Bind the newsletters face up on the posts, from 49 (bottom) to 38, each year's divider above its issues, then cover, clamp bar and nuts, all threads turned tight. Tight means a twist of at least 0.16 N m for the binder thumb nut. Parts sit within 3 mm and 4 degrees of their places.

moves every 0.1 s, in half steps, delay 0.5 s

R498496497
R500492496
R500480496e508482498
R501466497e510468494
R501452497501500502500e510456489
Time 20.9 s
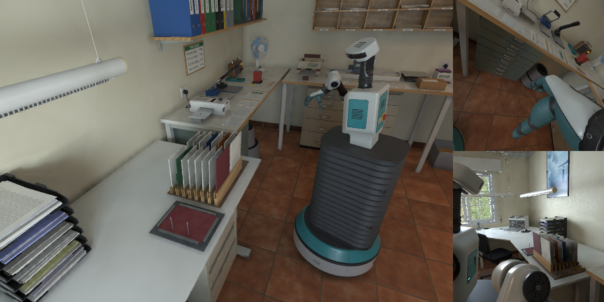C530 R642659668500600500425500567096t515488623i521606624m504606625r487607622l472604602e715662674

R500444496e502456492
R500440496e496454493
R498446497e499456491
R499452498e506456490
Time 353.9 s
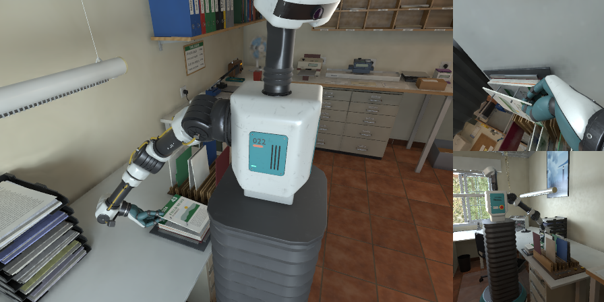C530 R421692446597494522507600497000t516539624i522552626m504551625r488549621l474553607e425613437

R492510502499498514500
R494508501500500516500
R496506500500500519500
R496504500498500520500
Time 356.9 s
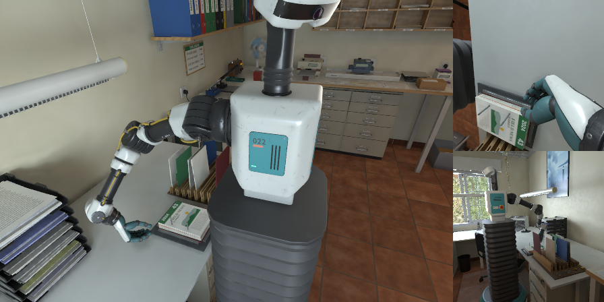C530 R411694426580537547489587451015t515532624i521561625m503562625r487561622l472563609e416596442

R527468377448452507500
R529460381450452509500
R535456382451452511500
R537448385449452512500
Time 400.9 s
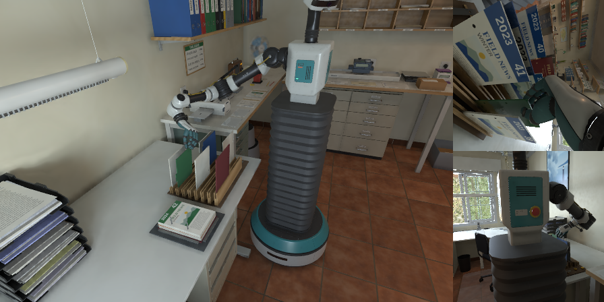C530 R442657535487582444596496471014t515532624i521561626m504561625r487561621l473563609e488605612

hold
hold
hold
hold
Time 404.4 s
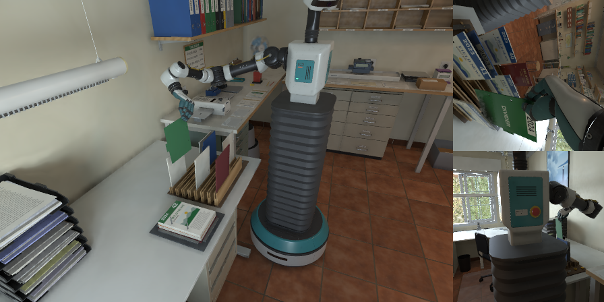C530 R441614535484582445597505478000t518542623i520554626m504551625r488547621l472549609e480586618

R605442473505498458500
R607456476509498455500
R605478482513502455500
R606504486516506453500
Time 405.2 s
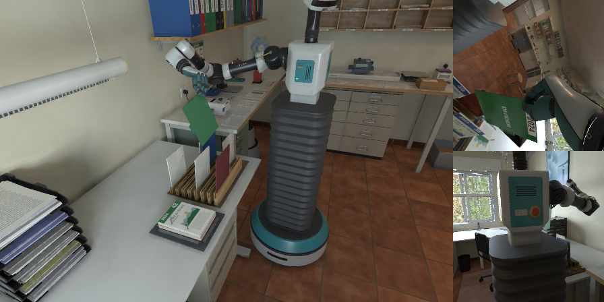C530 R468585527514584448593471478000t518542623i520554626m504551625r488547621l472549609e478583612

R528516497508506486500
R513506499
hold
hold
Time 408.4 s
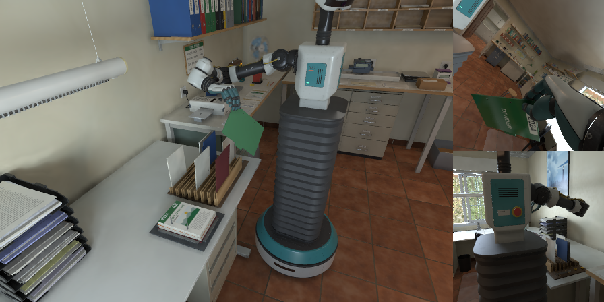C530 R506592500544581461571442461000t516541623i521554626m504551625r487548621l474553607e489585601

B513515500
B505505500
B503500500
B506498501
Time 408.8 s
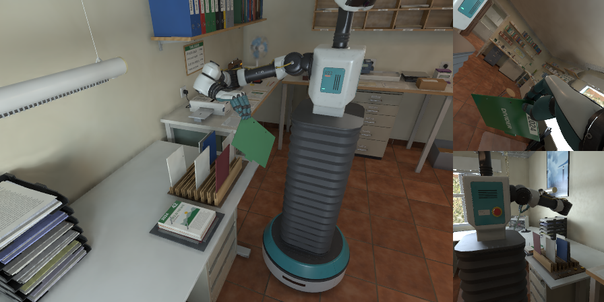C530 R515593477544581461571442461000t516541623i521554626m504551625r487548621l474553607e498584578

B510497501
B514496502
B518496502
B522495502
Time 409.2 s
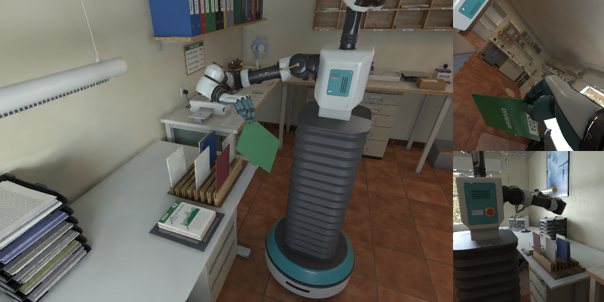C530 R517592471544581461571442461000t516541623i521554626m504551625r487548621l474553607e502582570

B526494502
B529493503
B532492504
B535492504
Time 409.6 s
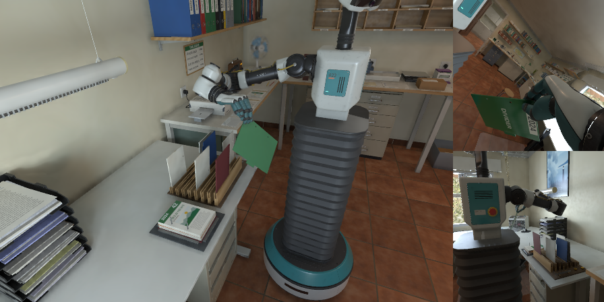C530 R514592468545581461571442461000t516541623i521554626m504551625r487548621l474553607e499584566

B538491504
B541490504
B544490505
B546490505
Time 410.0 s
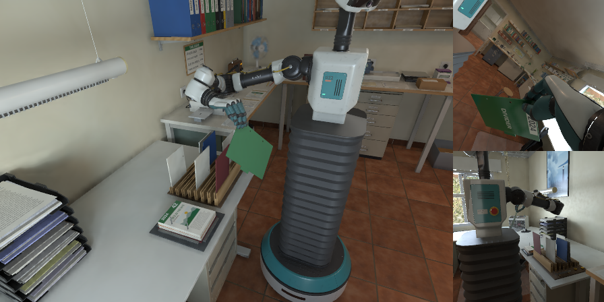C530 R508592458545581461572442462000t516541623i521554626m504551625r487548621l474553607e492584557

B548489505
B550488505
B552488505
B552488506
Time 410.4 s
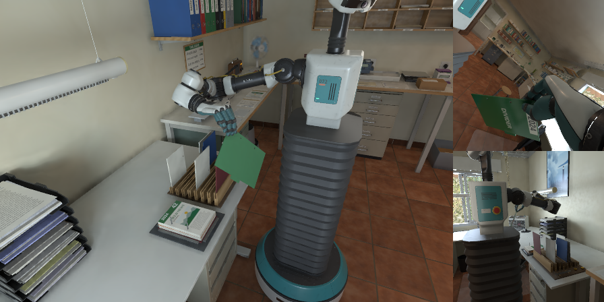C530 R498592444545581462572442463000t516541623i521554626m504551625r487548621l474553607e482584543

B554488506
B554488506
B555487506
B554487506
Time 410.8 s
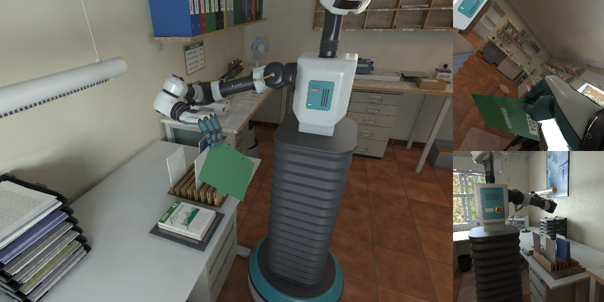C530 R486592425546581463573442464000t516541623i521554626m504551625r487548621l474553607e469584525

B555487506
B555487506
B554487506
B552488505
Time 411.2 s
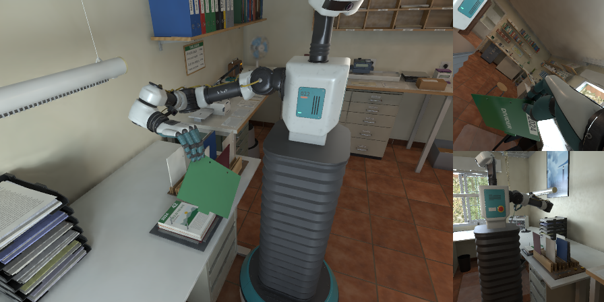C530 R473592405547581464573442465000t516541623i521554626m504551625r487548621l474553607e454584504

B552488505
B550488505
B548489505
B546490505
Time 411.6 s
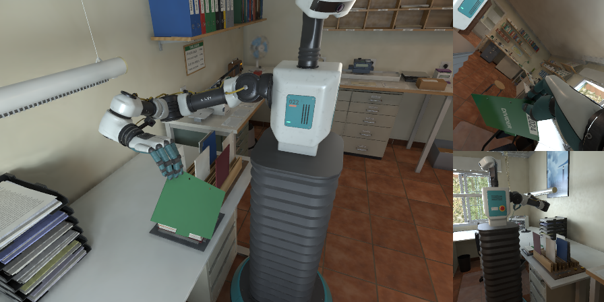C530 R460592384547581464574442466000t516541623i521554626m504551625r487548621l474553607e440584483

B545490505
B542490505
B539491504
B536492504
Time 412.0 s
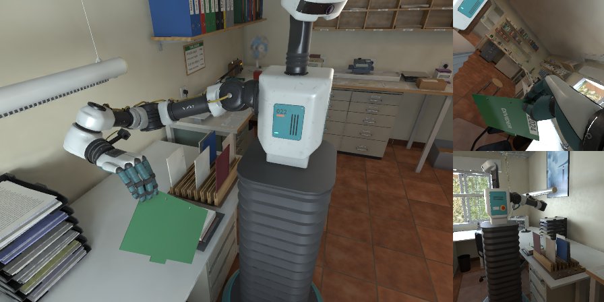C530 R448593364548581465575442467000t516541623i521554626m504551625r487548621l474553607e426584463

B534492503
B530492503
B527493503
B523495503
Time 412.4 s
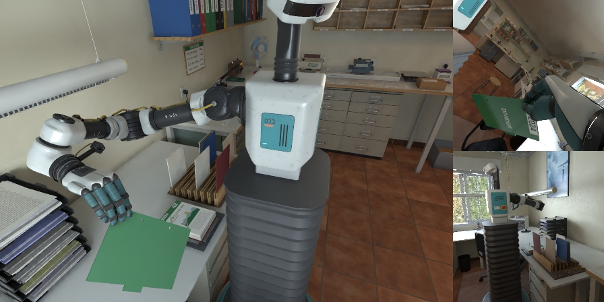C530 R439593347548581466575442468000t516541623i521554626m504551625r487548621l474553607e415584445

B520496502
B516496502
B512497501
B508498501
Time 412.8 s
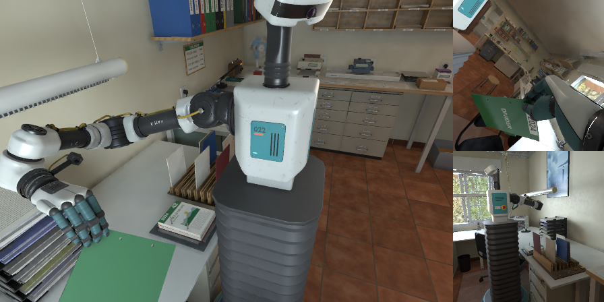C530 R432593334549581466575442469000t516541623i521554626m504551625r487548621l474553607e407584432

hold
hold
hold
R501506506505500501500
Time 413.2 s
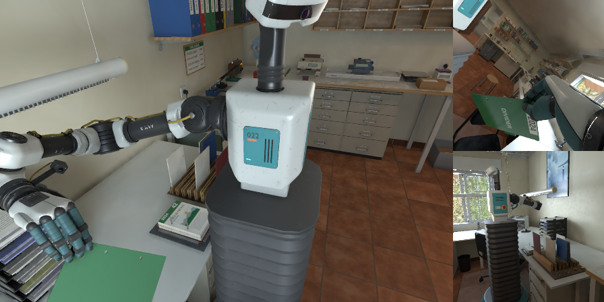C530 R428593327549581467575442470000t516541623i521554626m504551625r487548621l474553607e402583423

R497520511514502504500
R493542520525502506500
R491556531536504509500
R487570545547506512500
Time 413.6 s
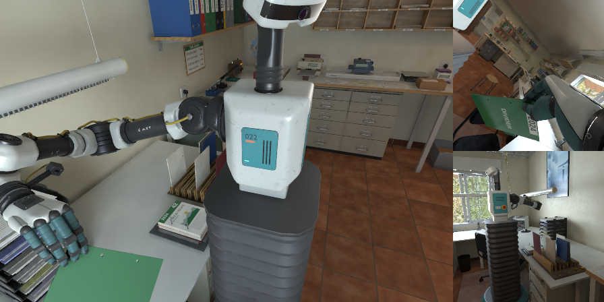C530 R427593326549581467575442470000t516541623i521554626m504551625r487548621l474553607e400583421

R483576554553508515500
R481578562557508518500
R479574563557508518500
R479568566557510518500
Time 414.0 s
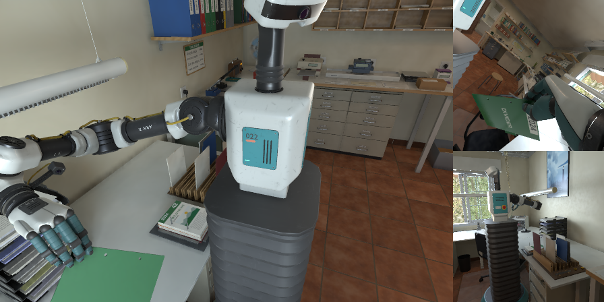C530 R426599329546585476577448463000t516541623i521554626m504551625r487548621l474553607e401583422

R477562567555512519500
R477556572554512521500
R477550572554512524500
R475546573553512527500
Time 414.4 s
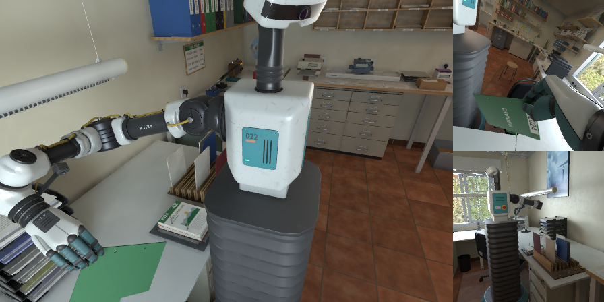C530 R422614341537593506578472444000t516541623i521554626m504551625r487548621l474553607e401582426

R475540573553514527500
R475534573551514528500
R475530573551514528500
R477528572549514527500
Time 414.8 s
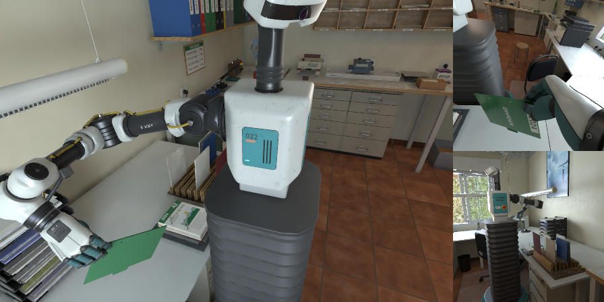C530 R417627356528588538574505433000t516541623i521553626m504551625r487548621l474553607e401580429

R480528568547518525500
R486534566543522519500
R493544562539530512500
R500554563534536503500
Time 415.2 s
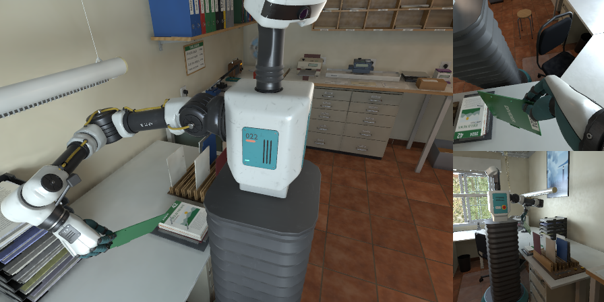C530 R411635372518574565564541435000t516541623i521553626m504551625r487548621l474553607e401577431

R508564565533544497500
R515568568531548493500
R517570571534548494500
R517564576532546495500
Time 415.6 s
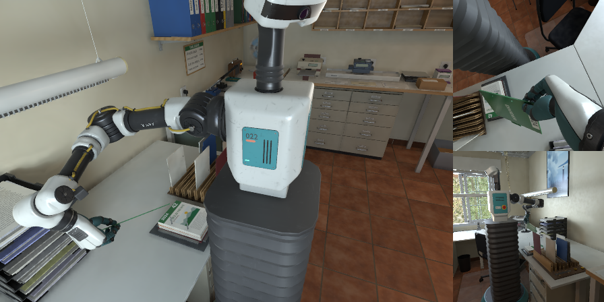C530 R407641386519553583548568445000t516540624i521553626m504551625r487548621l474553607e401577433

R518564582535548496500
R518556585536546498500
R521556590537546499500
R520548593538544501500
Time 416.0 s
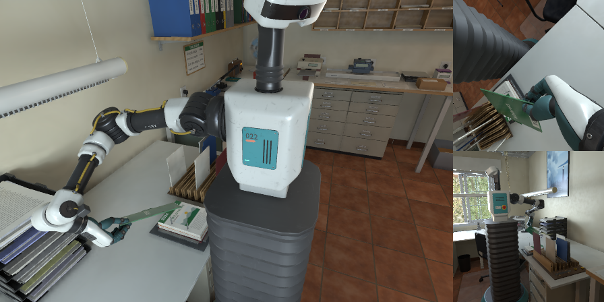C530 R410653399546533583533580449000t516540624i521553626m504551625r487548621l474553607e403580437

R521544599539544503500
R522540601540542504500
R522536601538540505500
R520530588534534506500
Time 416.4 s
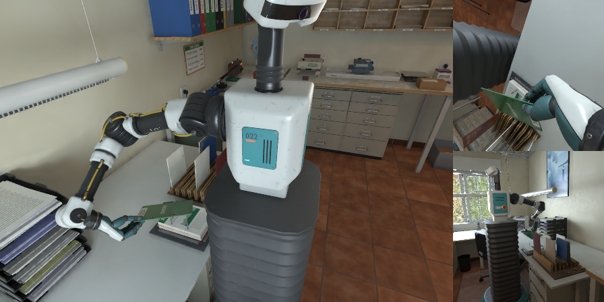C530 R414665415571513569521590461000t516540624i521553626m504551625r487548621l474553607e407586442

R515524572528526504500
R511520547520516502500
R509516527512510500500
R505512509
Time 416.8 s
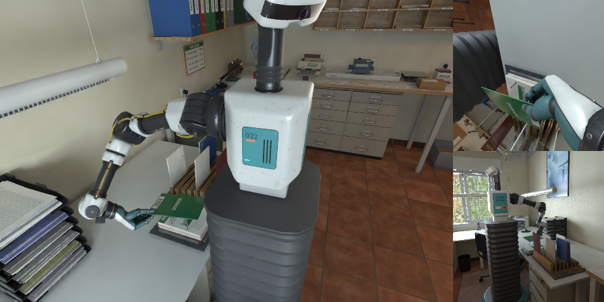C530 R419675434589499546511598481000t516540624i521553625m504551625r487548621l474553607e411588449

R503506501
R502502496
hold
hold
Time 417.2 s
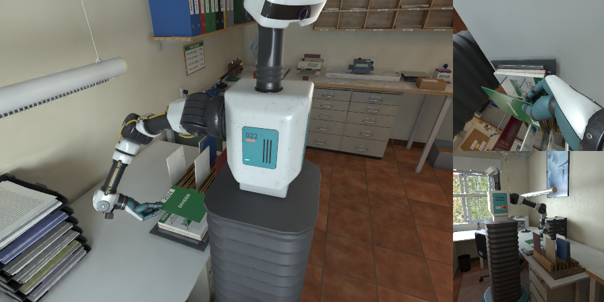C530 R421680447595495530507600497000t516540624i521552625m504551625r487548621l474553607e416592454

hold
hold
hold
hold
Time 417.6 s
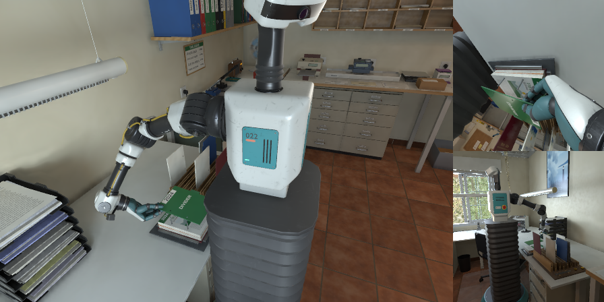C530 R422682447596494529507600497000t516540624i521552625m504551625r487548621l474553607e418595454

R502492496
hold
R501494497
hold
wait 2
